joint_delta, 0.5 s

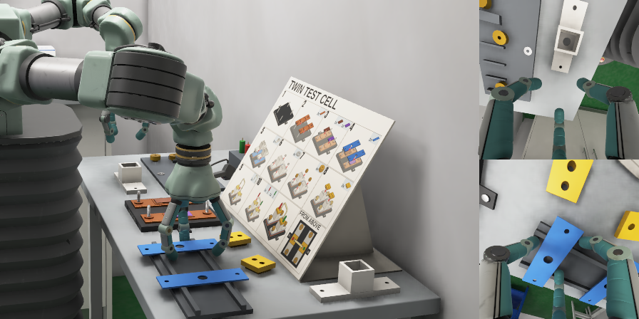R joints 104 62 -120 130 -122 86 -49, 368 -298 23, 0 0 -100, 1 -100 0, 72, tips 0 -44 147, 38 22 146, -38 22 146. L joints 102 53 -100 137 -118 102 -85, 345 220 99, 0 0 -100, -72 -69 0, 64, tips 0 40 147, 34 -20 147, -34 -20 147. Torso joints 341. Base. Camera 10 -1537 535, 32 91 -27, 95 -32 4

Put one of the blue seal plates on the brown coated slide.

R500501500500500500499486t500508500i495497500m506497500 L500500500500500500500501t500500500i500500500m500500500 B500500500
